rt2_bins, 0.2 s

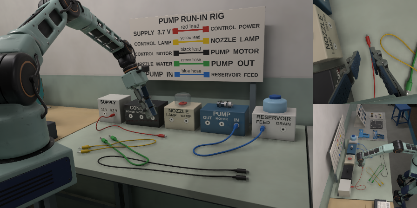R 619 187 101, 11 -39 -91, -96 -27 0, 27. Base. Camera -161 -600 416, 70 67 -25, 68 -73 -6

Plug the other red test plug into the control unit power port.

0 132 105 117 124 126 101 205 128 128 128
